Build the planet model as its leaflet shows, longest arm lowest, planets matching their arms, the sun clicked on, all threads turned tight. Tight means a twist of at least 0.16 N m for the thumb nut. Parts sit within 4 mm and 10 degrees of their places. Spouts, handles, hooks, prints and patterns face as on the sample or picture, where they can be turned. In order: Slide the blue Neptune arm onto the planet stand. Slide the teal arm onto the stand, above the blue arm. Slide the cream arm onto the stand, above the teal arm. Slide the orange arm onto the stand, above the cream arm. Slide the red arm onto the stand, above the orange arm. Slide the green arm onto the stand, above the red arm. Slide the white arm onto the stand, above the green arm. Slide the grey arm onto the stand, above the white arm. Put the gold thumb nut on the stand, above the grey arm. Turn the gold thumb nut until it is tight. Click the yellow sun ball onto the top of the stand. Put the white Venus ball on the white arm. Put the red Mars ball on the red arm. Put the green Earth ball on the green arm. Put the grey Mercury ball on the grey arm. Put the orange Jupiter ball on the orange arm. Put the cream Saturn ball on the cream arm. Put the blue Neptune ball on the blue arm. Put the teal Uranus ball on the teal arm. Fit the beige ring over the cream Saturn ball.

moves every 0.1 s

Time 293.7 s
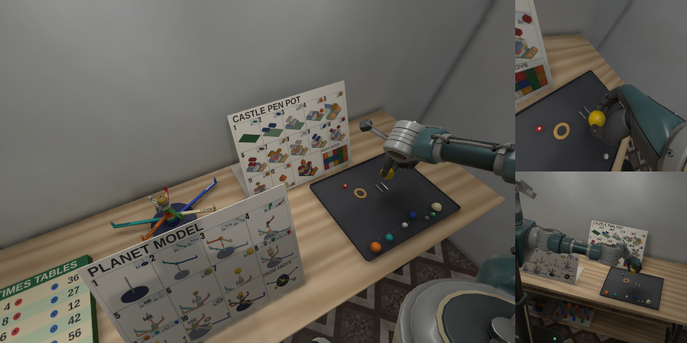C550 R593641376501600501572499570027t516524624i524566625m506567625r490543556l478542551e609555290 E476550

R440487503500481501500
R440488502499481501500
R441488501499481501500
R441488500500481500500
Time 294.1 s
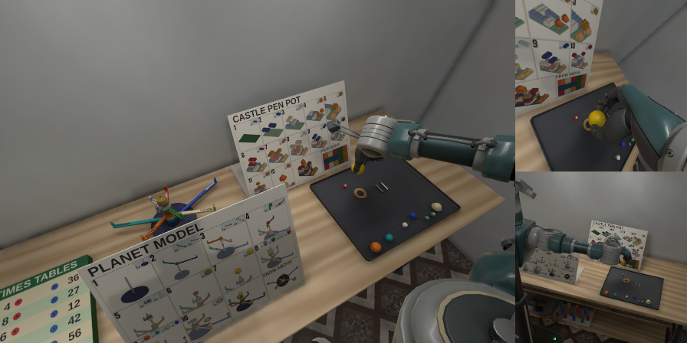C550 R569636377500600500551500586027t516524624i524566625m506567625r490543556l478542551e607556294 E476550

R441488499500481500500
R440488498500481500500
R440488497500481501500e488500520
R440489496500480501500
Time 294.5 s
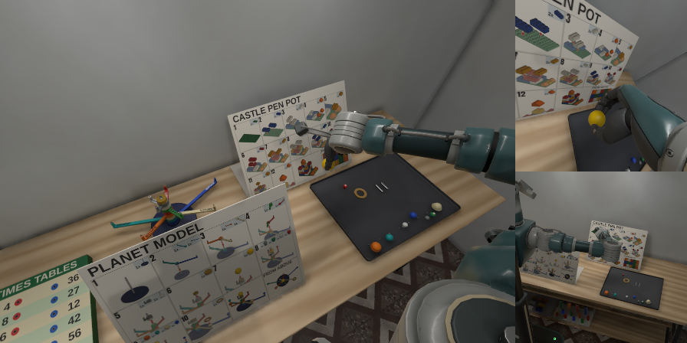C550 R545631377500600500526500596027t516524624i524566625m506567625r490543556l478542551e602558301 E476550

R441488495500480501500
R441490494500480500500
R441490493500480500500
R441490492500480500500e480500522
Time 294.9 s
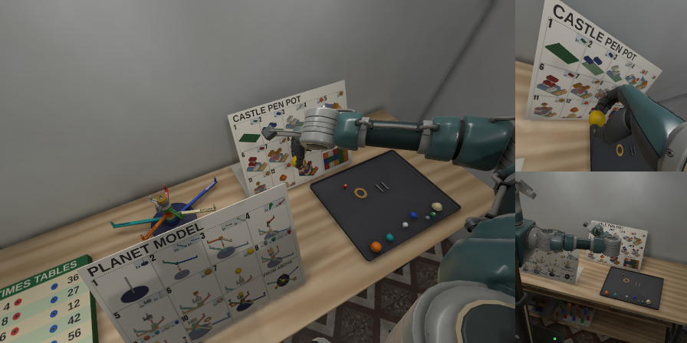C550 R522627375501600500499500600027t516524624i524566625m506567625r490543556l478542551e595559310 E476550

R441490491500480501500e478499522
R441490490500479501500e476499522
R441491489500479500500e474500522
R441490488500479500500e471500522
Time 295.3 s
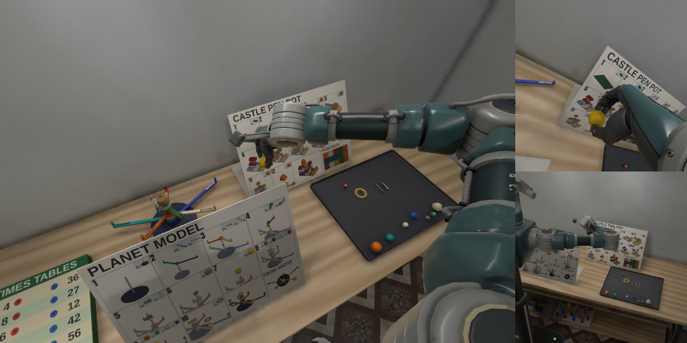C550 R499623371501600500470500596027t516524624i524566625m506567625r490543556l478542551e585558319 E476550

R442491486500480501500e469500521
R443491485500480501500e470500519
R444492484500479501500e468499518
R444492484500479500500e464498518
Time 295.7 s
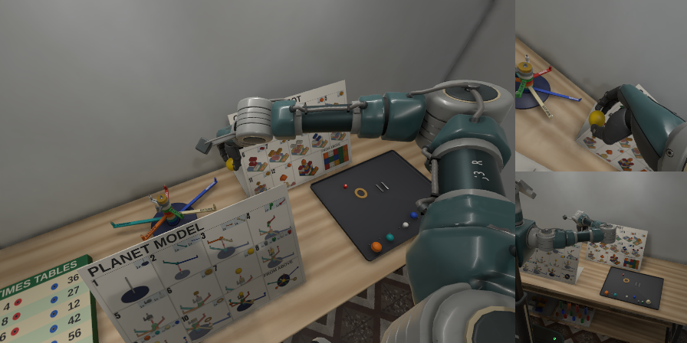C550 R476620365500600500444500583027t516524624i524566625m506567625r490543556l478542551e573558327 E476550

R444493482500479500500e462497517
R444494481500479500500
R445494480500479501500
R446494479500480501500
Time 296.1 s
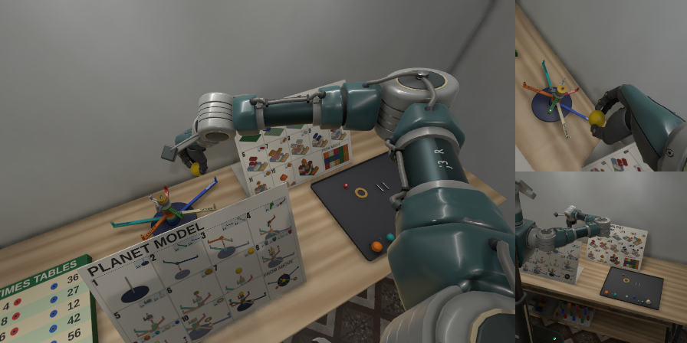C550 R454617358500600500423500564027t516524624i524566625m506567625r490543556l478542551e557557333 E476550

R447497478500480501500
R448499477500480500500e459501507
R455502479500482500500t500514497i499494499m500494498e461499505
R463505482500485500500
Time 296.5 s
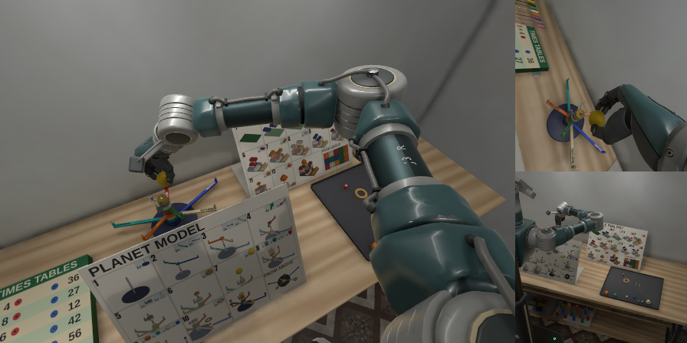C550 R435617350501600500409501542027t515524624i524566626m506567625r490543556l478542551e541557337 E476550

R477510488500490501500
R487511493500495501500
R496508496
hold
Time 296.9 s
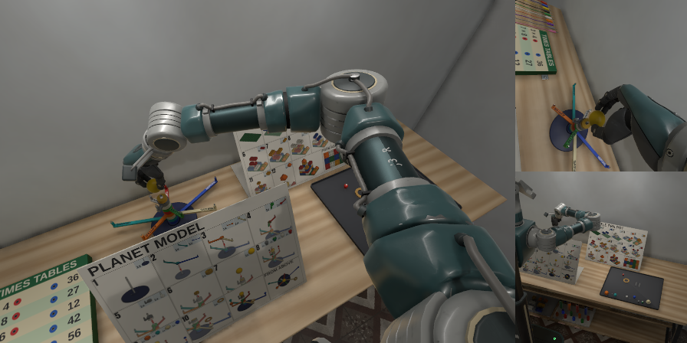C550 R430621347500600500407500535027t515524624i524566626m506567625r490543556l478542551e535559337 E476550

R500500499
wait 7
R500500499
hold
hold
hold
R500506498
